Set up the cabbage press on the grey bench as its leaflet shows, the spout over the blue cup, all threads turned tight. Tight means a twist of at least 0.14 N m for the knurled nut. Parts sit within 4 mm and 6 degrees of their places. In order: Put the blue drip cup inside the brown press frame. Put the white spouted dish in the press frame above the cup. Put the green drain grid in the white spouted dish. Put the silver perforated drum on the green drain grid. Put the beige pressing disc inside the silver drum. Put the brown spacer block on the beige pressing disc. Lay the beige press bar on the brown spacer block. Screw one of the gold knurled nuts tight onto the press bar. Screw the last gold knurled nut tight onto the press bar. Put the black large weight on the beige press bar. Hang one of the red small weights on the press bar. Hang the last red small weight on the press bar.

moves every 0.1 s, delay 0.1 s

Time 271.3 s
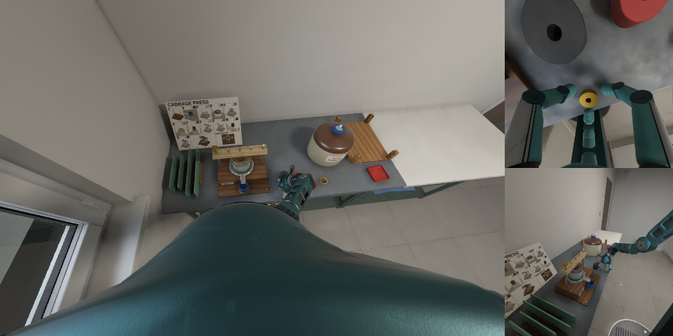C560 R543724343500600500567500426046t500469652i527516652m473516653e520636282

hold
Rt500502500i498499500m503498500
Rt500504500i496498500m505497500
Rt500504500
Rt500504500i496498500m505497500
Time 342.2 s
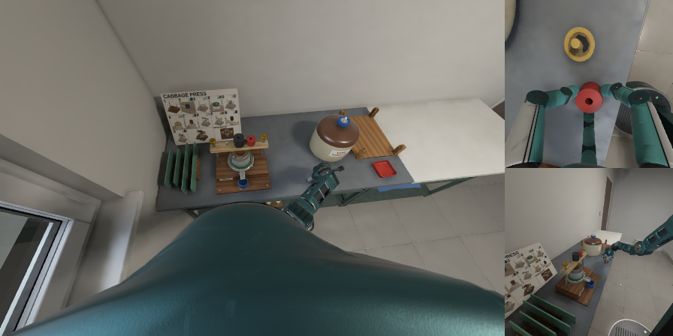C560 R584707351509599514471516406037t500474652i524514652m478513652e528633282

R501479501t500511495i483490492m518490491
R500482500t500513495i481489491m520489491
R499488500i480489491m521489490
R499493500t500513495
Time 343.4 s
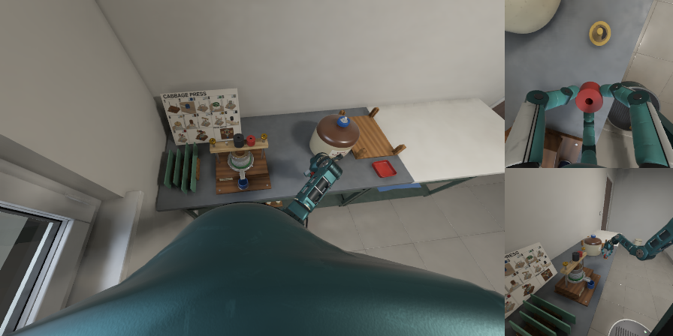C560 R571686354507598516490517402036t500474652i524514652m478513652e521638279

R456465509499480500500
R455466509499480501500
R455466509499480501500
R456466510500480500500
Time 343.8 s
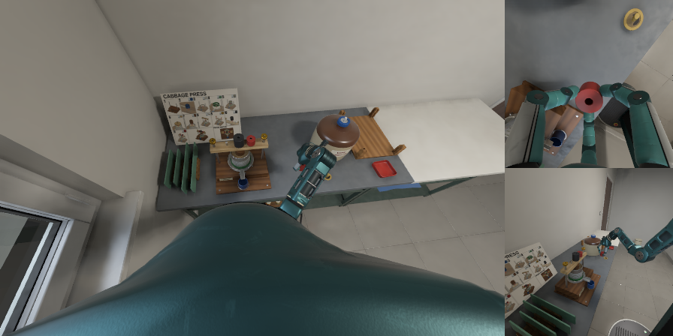C560 R552672358502599516518516403036t500474652i524514652m478513652e517638281

R455467509500480500500
R455468509499480501500
R454469510499480501500
R453470511500480500500
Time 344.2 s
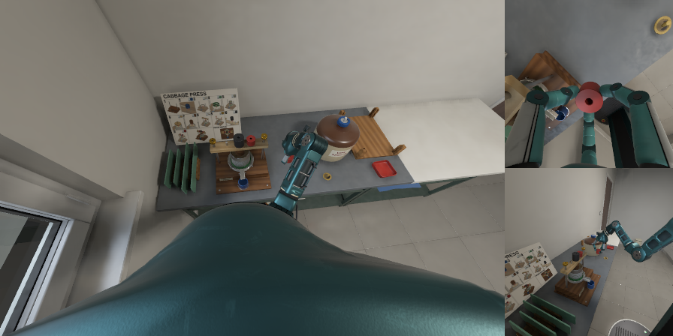C560 R534659362498599516544515411036t500474652i524514652m478513652e515636286

R451472511500480500500i480489490m520490490
R451473511500480500500i480490490m520490490
R450475511499480500500i480490490m520490490
R449476511500481500500i480490491m521490491
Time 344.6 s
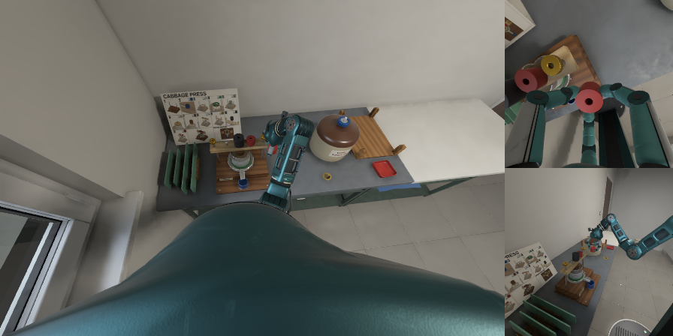C560 R516650366495599515565514425036t500474652i524514652m478513652e512634292

R449477512500481501500i480490491m521490491
R448479512500481501500i480490491m521490491
R448481511500481500500i480490491m521490490
R448483511500481500500i480490491m521490490
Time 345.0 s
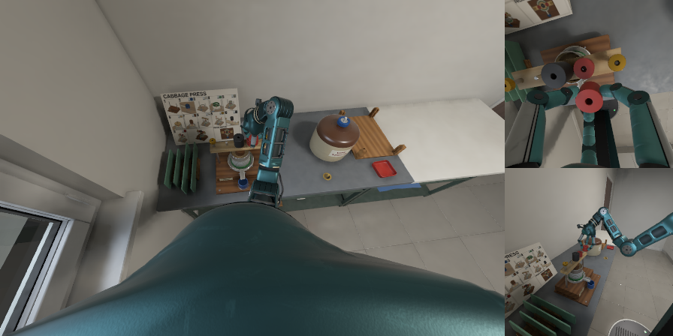C560 R492640371491599512584514448036t500474652i524514652m478513653e504627304

R447486512500480500500i480490491m521490490
R448493512500481500500i480490491m521490490
R455508510500484500500i480490491m521490490
R465521507500487500500i480490491m521490490
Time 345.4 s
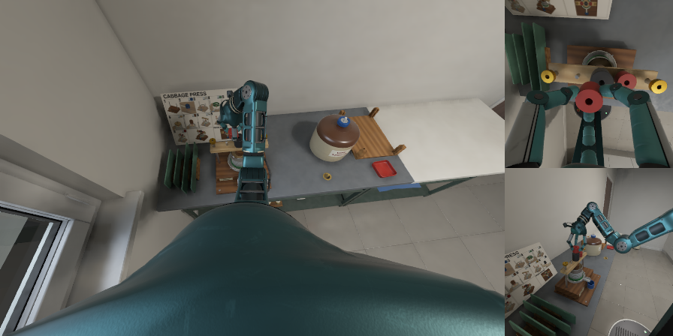C560 R471639376489599509595513472036t500474652i524514652m478513653e495621311

R480524504501492500500i480490491m521490490
R493520501i480490491m521490490
R501512500i480490491m521490490
R502505499i480490491m521490490
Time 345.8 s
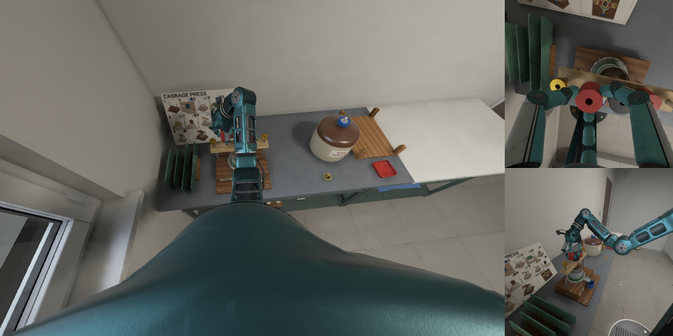C560 R466647377489599509597513479036t500474652i524514652m478513653e492622309

Ri480490491m521490490
R500500500i480490491m521490490
Ri480490491m521490490
R500499499i480490491m521490490
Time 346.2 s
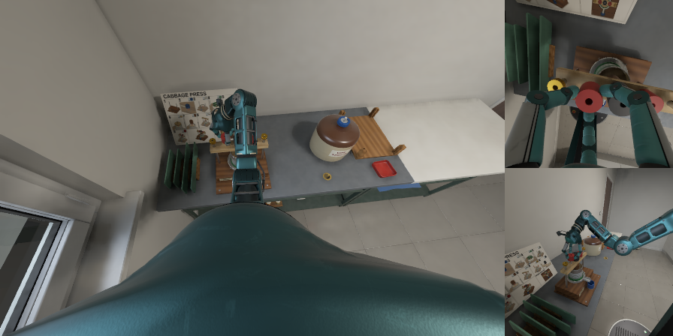C560 R466648378489599509597513479036t500474652i524514652m478513653e492622309

Ri480490491m521490490
Ri480490491m521490490
Ri480490491m521490490
Ri480490491m521490490
R500499500499500500500i480490491m521490490
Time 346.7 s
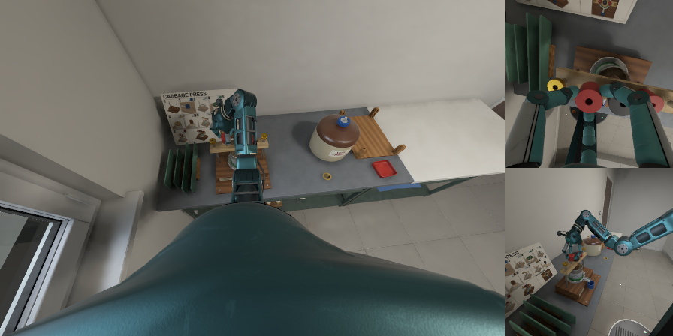C560 R466648377489599509597513479036t500474652i524514652m478513653e492623309

R500500500i480490491m521490490
R500500500498500500500i480490491m521490490
R500500500498500500500i480490491m521490490
R500499500498500500500i480490491m521490490
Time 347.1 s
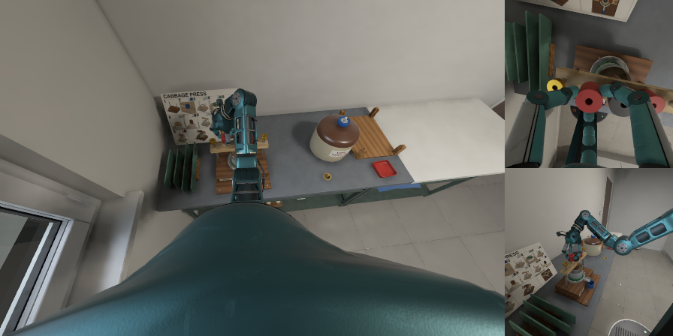C560 R466648377489599507597513478036t500474652i524514652m478513653e492622310

R500500499498500499500i480491491m521490489
R500500499i480491491m522490489
R500501499499500500500i480491491m522490490
R500503500499500500500i480491491m521491490
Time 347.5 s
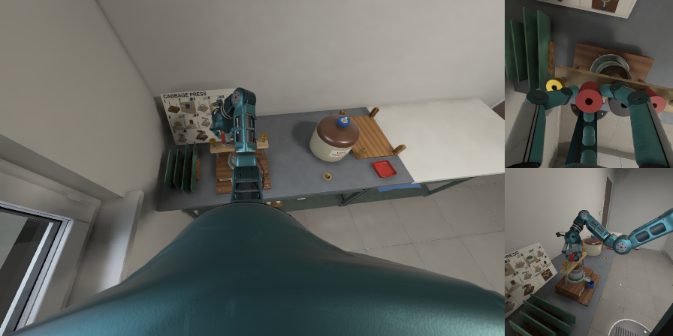C560 R466649377489599505597511478036t500474652i524514652m478513653e492621311

R500504500i480491491m521491490
R500504500i480491491m521491490
R500504499i480491491m521491490
R500504499i480491491m522491490
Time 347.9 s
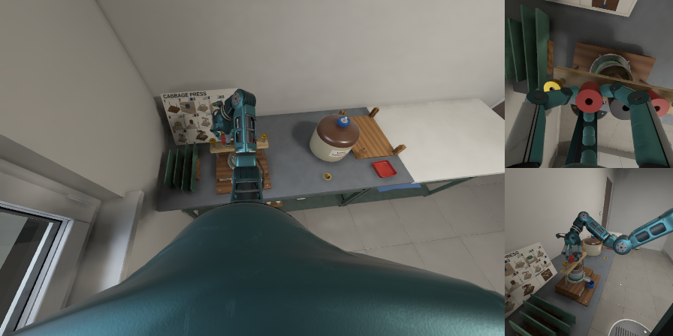C560 R466651377489599504597511478036t500474652i524514652m478513653e492621310

R500505499i480491491m522491490
R500505500i479491491m522491490
R500505500i479491491m522491490
R500504500i479491491m522491490
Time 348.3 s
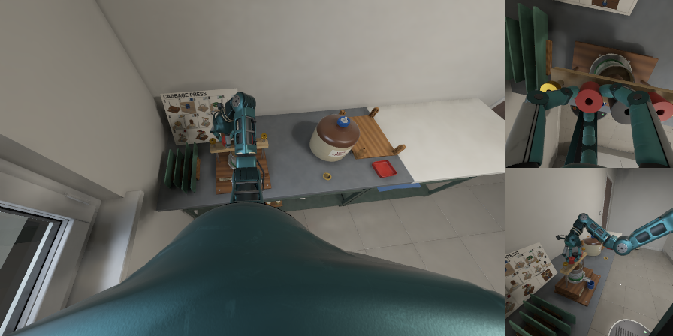C560 R466653377489599504597511478036t500474652i524514652m478513653e492622310

R500504499i479491491m522491490
R500504499i479491491m522491490
R500505499i479491491m522491490
R500503500i479491491m522491490
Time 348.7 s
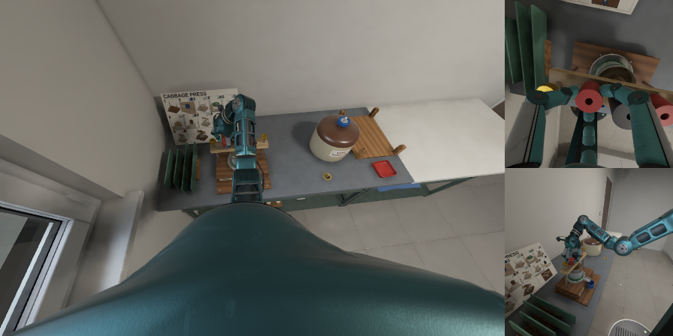C560 R466656377489599504597511478036t500474652i524514652m478513653e492623309

R500501500i479491491m522491490
Ri479491491m522491490
Ri479491491m522491490
Ri479491491m522491490
R500502500t500507498i489495496m511495496
Rt500499500i499500500m501500500
Ri501500500m499500500
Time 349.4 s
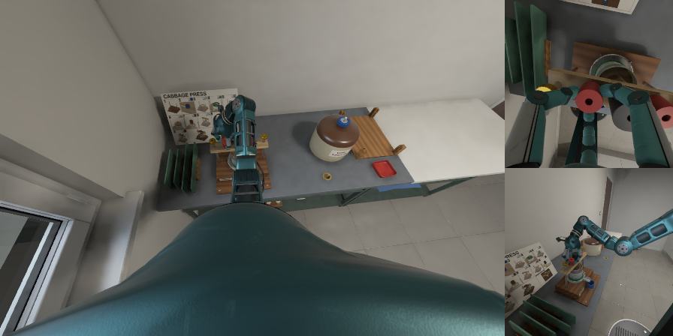C560 R466656378489599504597511478037t500474652i524514652m478513653e492623309

Rt500499500i501501500m499501500
Rt500498500i501501500m498501500
Rt500497500i502501500m498501500
Rt500494500i504502500m494504499
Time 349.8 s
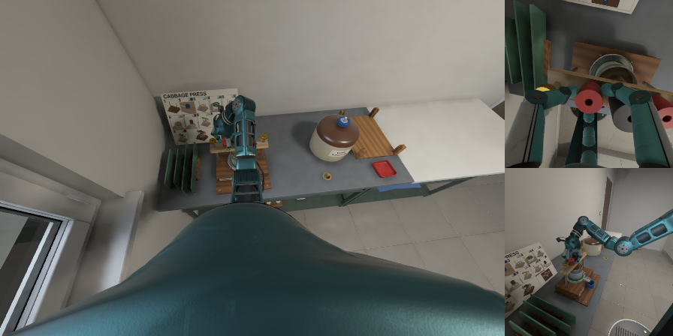C560 R466656377489599504597511478042t500471652i526515653m476514653e492623309

Rt500496500m495503499
Ri502501500
hold
hold
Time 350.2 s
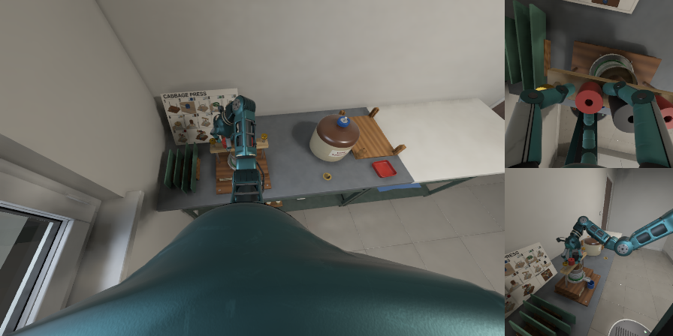C560 R466656377489599504597511478051t500467652i530517653m470517652e492623309

hold
R500489500
R501478499t500496501i503501500m498501500
R502468494503500500500t500491501i507504500m493504500
R503467488506500501500t500490500i508505500m492505500
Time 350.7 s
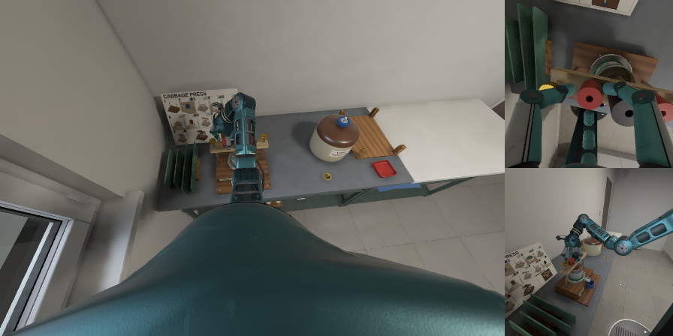C560 R466652377489599504597511478052t500466652i530517653m470517652e492622310

R506470479510499501500
R508475472513499501500
R509480465515499501500
R509483461515500500500
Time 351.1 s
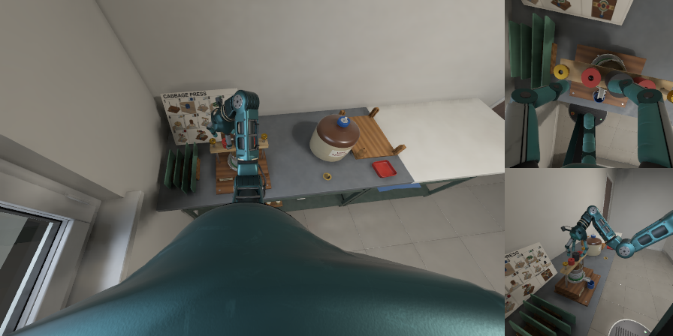C560 R469639368488597521597516481071t500456652i538522653m462522652e494630301

R508486459514502500500
R507488460512503500500
R505491468510502499500
R504495477507501499500
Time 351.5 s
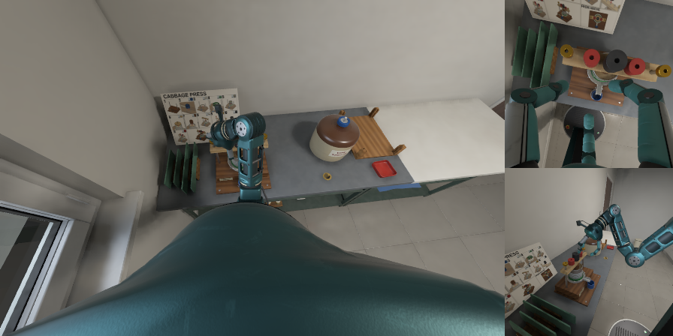C560 R472632353489591540596520482071t500456652i538522653m462522652e495638288

R502498488
R501500495501501500500
hold
R500500500
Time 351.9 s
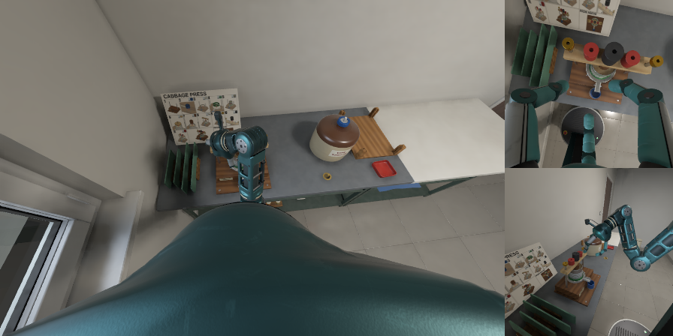C560 R473632348490589545596520482071t500456652i538522653m462522652e495640284

hold
hold
hold
hold
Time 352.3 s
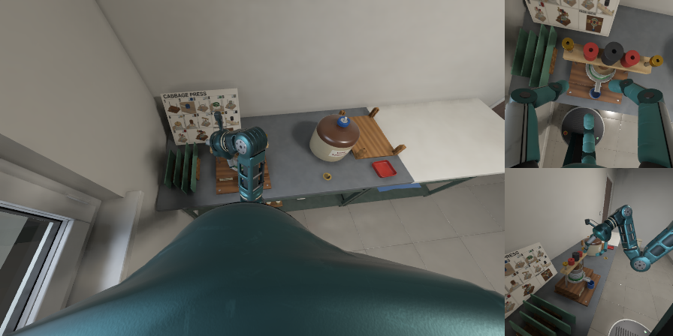C560 R473631348490589545596520482071t500456652i538522653m462522652e495640284

hold
hold
hold
hold
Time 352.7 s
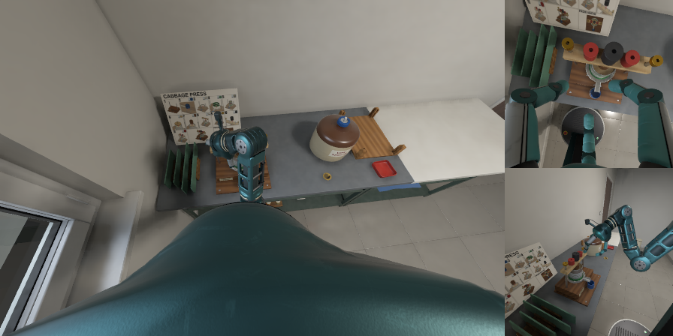C560 R473631348490589545596520482071t500456652i538522653m462522652e495640284

hold
hold
hold
hold
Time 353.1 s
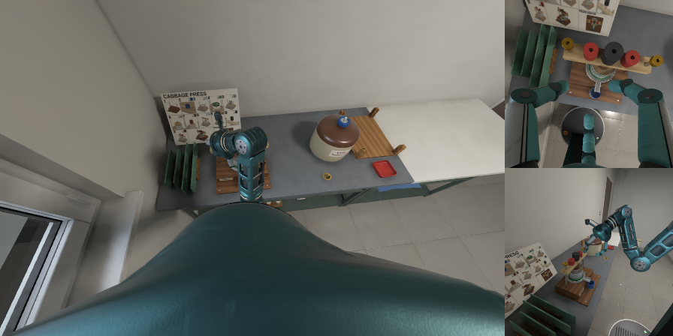C560 R473631348490589545596520482071t500456652i538522653m462522652e495640284

done
